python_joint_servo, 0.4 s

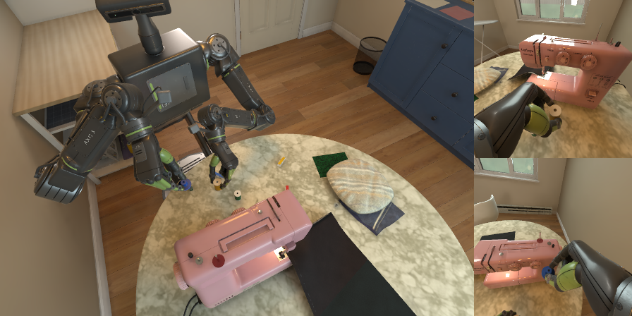R joints 88 39 -48 117 59 -115 104, 487 -163 388, 28 36 -89, 79 -62 0, 3, tips 15 34 125, 15 61 126, 7 44 65, -10 42 57, -22 42 52. L joints 47 12 -57 125 12 -102 102, 440 -52 194, 22 -57 -79, -93 -36 0, 11, tips 15 -29 124, 15 -65 125, 6 -45 63, -10 -42 56, -22 -42 51. Torso joints 357. Base. Camera 808 -197 884, -49 30 -82, 58 81 -5
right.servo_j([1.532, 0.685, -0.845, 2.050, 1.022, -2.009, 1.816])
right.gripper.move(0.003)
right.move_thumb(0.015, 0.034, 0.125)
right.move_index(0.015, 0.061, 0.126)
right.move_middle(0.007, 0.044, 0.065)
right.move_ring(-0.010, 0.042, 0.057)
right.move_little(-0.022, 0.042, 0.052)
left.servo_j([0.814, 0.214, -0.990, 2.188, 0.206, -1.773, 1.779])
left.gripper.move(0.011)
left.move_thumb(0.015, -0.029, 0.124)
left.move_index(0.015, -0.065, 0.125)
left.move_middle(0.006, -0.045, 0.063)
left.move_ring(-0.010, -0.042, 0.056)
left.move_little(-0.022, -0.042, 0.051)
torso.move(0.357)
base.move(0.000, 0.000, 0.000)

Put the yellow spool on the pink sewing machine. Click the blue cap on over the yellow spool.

right.servo_j([1.533, 0.683, -0.847, 2.049, 1.020, -2.011, 1.817])
right.gripper.move(0.000)
right.move_thumb(0.015, 0.042, 0.122)
right.move_index(0.017, 0.052, 0.124)
right.move_middle(0.006, 0.044, 0.065)
right.move_ring(-0.011, 0.042, 0.057)
right.move_little(-0.021, 0.042, 0.052)
left.servo_j([0.813, 0.216, -0.988, 2.189, 0.207, -1.771, 1.779])
left.gripper.move(0.000)
left.move_thumb(0.016, -0.049, 0.118)
left.move_index(0.018, -0.046, 0.118)
left.move_middle(0.006, -0.045, 0.062)
left.move_ring(-0.010, -0.041, 0.057)
left.move_little(-0.021, -0.041, 0.052)
base.move(-0.004, -0.010, -0.148)
